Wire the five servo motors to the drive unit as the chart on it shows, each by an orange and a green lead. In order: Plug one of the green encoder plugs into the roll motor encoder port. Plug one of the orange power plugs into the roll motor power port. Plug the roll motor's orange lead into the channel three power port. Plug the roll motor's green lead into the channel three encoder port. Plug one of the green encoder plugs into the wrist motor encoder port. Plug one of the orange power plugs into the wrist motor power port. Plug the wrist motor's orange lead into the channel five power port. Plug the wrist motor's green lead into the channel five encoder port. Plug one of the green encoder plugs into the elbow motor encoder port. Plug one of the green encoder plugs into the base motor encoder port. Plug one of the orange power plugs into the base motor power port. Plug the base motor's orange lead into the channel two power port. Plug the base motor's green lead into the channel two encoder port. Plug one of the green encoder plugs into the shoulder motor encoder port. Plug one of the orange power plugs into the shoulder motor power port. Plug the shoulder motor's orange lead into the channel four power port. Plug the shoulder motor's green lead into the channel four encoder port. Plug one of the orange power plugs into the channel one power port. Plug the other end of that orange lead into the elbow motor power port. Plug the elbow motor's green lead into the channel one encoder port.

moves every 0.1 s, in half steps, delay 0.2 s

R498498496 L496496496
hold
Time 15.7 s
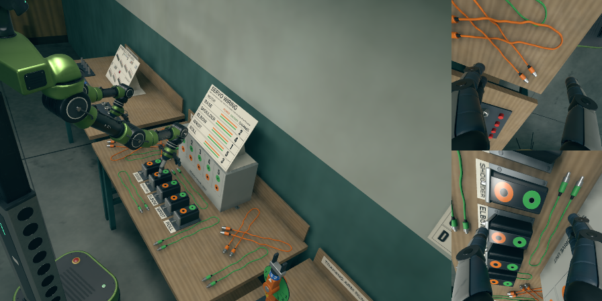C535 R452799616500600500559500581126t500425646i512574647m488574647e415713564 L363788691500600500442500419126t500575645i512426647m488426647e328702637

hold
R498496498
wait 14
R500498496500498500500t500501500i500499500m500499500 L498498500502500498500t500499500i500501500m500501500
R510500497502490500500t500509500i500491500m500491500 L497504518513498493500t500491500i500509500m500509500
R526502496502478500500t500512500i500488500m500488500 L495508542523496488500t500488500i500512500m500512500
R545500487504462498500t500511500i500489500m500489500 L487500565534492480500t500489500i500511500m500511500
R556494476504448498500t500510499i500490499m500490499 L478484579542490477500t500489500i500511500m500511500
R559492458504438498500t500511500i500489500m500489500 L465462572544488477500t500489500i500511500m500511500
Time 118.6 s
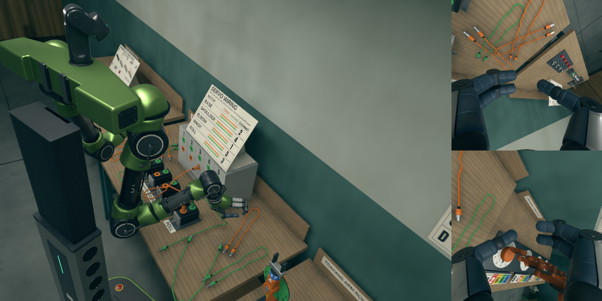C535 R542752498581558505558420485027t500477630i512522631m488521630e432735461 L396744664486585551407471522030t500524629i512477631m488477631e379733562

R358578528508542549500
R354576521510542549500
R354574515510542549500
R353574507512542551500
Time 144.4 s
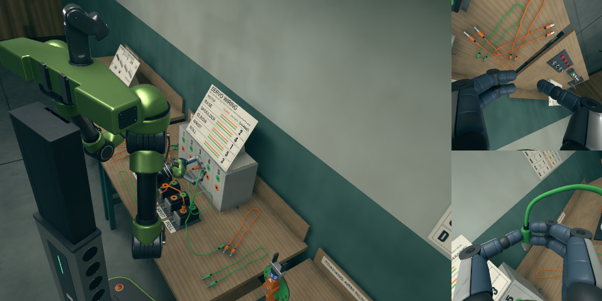C535 R501725528599492485492554416007t500487628i512511630m488511630e459732437 L396744664486585551407471522030t500524629i512477631m488477631e380733562

R441604596467476510500
R437602598467476510500
R433600597465476507500
R429598597463478507500
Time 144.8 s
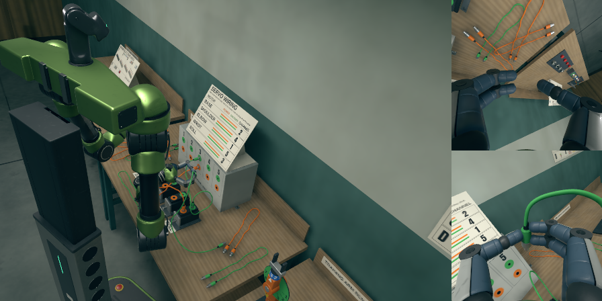C535 R491744545600495500501536407007t500487628i512511630m488511630e459735448 L396744664486585551407471522030t500524629i512477631m488477631e379733562

R427594597459478509500
R423592597457480509500
R425590593457480509500
R441590572463484507500
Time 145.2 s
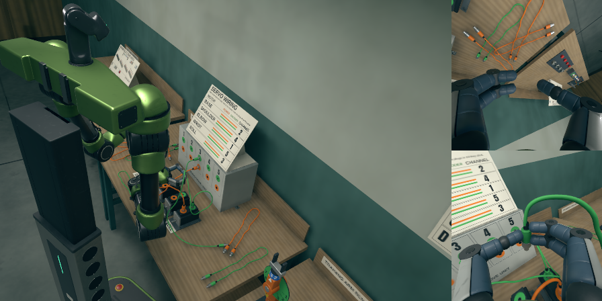C535 R479761563599500513513515402007t500487628i512511630m488511630e456737462 L396744664486585551407471522030t500524629i512477631m488477631e379733562

R462590549473488508500
R484592525
R501594510
R518590505
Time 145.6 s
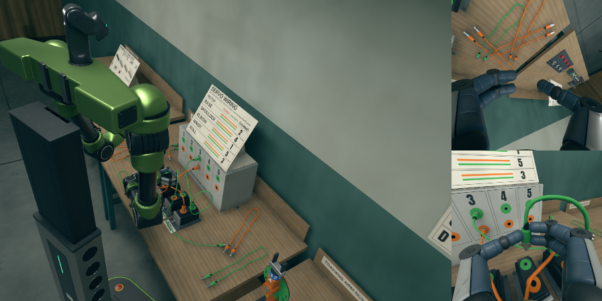C535 R468777577597507522522494403007t500487628i512511630m488511630e450738475 L396744664486585551407471522030t500524629i512477631m488477631e379733562

R530582504t500519486i500484491
R546564507
R553544510
R542522507t500517488i500485492
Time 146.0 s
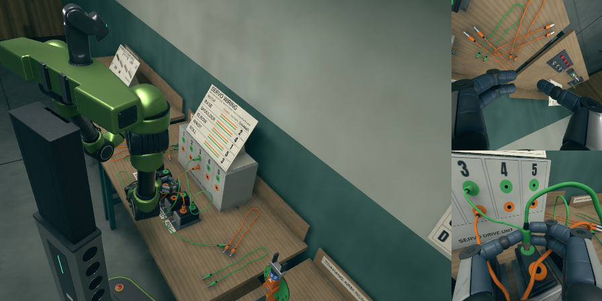C535 R470793579597509523523492403007t500487628i512511630m488511630e447736485 L396744664486585551407471522030t500524629i512477631m488477631e379733562

Rt500513492i500488494m500488494
R506502498m500489494
hold
hold
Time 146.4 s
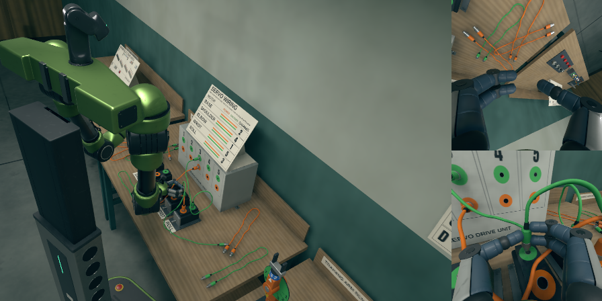C535 R477799581597509523523492403007t500487627i512512630m488511630e447736489 L396744664486585551407471523030t500524629i512477631m488477631e379733562

hold
R502504496498500496500
R502508494499500492500
R500510494
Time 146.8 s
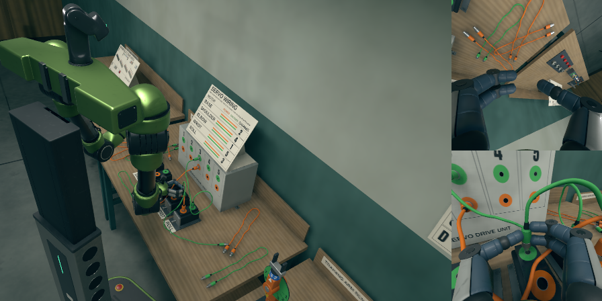C535 R477799581597510523523492403007t500487627i512512630m488511630e447736489 L396744664486585551407471522030t500524629i512477631m488477631e379733561

R500510496
R502510496
R504508498
R504506498
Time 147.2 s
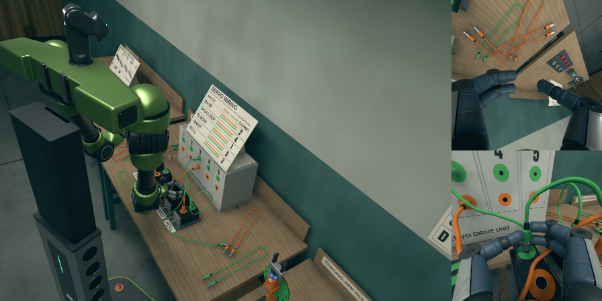C535 R477801580597506523523491403007t500487627i512512630m488511630e446735492 L396744664486585551407471523030t500524629i512477631m488477631e379733562

R502506498
R502506498
R500506498t500514491i500487493m500488493
Rt500516489i500486491m500486492
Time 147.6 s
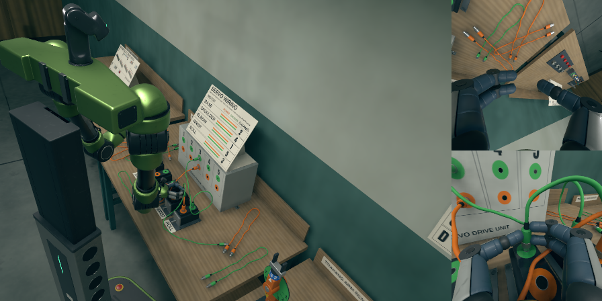C535 R477802580597506523523491403007t500487627i512512631m488511630e445734494 L396744664486585551407471523030t500524629i512477631m488477631e379733562

Rt500517488i500484491m500485491
Rt500518487i500484490m500484490
hold
hold
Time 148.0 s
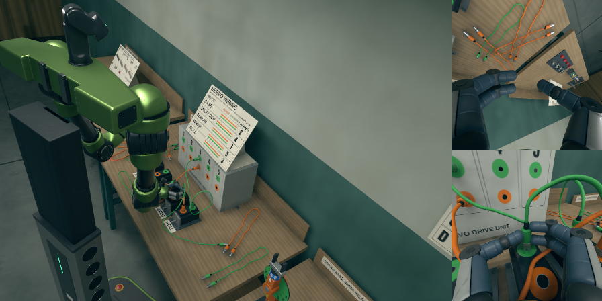C535 R477803580597506523523491403007t500488627i512512630m488511630e445734495 L396744664486585551407471523030t500524629i512477631m488477631e379733562

R500508496
R500516496
R500520496
R502522496
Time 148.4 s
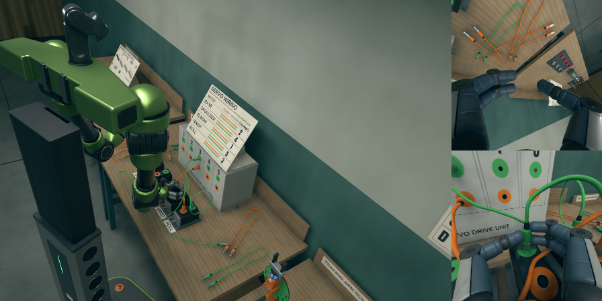C535 R477803580597506523523491403006t500488627i512512630m488511630e445734496 L396744664486585551407471523030t500524629i512477631m488477631e379733562

R502520496
hold
R502508494
R502502494
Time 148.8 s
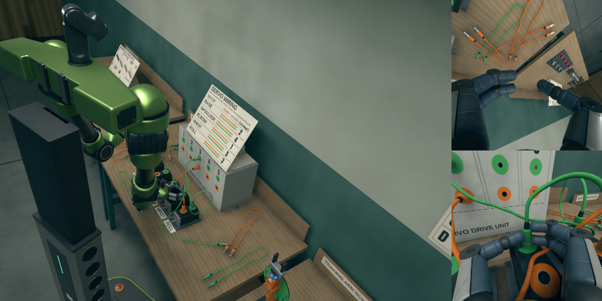C535 R477805581597505523523491403006t500489626i512513631m488512630e443732501 L396744663486585551407471522030t500524629i512477631m488477631e380732562

R502498494
R502494494
R500492494
hold
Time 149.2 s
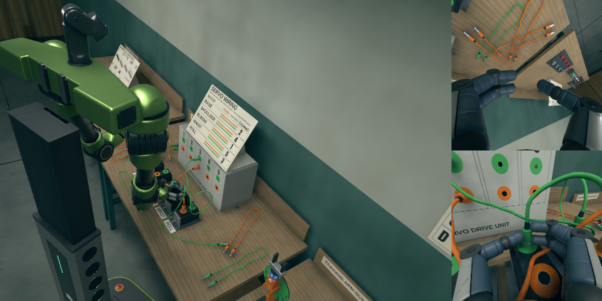C535 R477805581597507523523490403006t500489626i512513631m488512630e444733499 L396744664486585551407471523030t500524629i512477631m488477631e380733562

R500494496
hold
hold
hold
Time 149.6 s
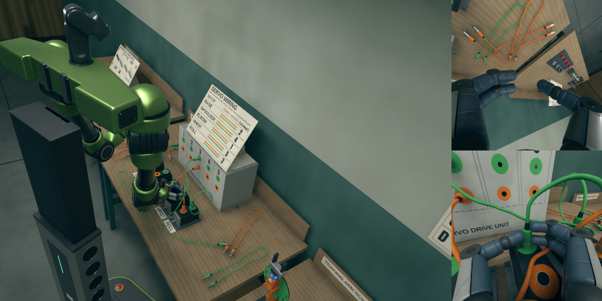C535 R477805580597507523523490403006t500489626i512512631m488512630e444734497 L396744664486585551407471522030t500524629i512477631m488477631e379733562

R500496498t500514490i500486491m500486491
R500498498t500504496i500495496m500496496
Rt500492502i500507500m500507500
R494498496500500500500t500488503i500511500m500511500
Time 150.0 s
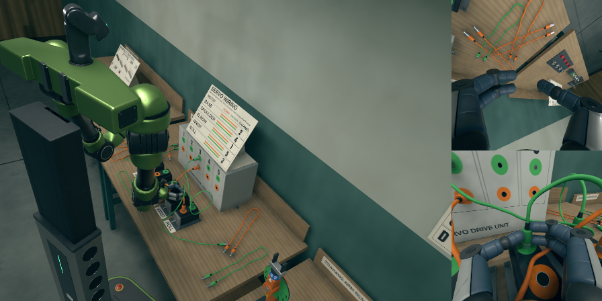C535 R478804580597506523523490403006t500489626i512512630m488512630e444733497 L396744664486585551407471523030t500524629i512477631m488477631e379733561

R473494490t500487503i500512500m500512501
R449488484t500492502i500507500m500510501
R447464484t500497501m500508501
R459440487
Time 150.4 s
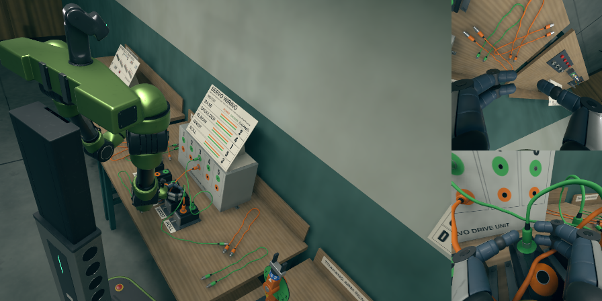C535 R476804580597506522523490403025t500478629i512521630m488520630e444733497 L396744664486585551407471523030t500524629i512477631m488477631e379733561

R477414490t500501500
R485398491m500501500
R488388493m500498500
R490386493504500500500m500496500
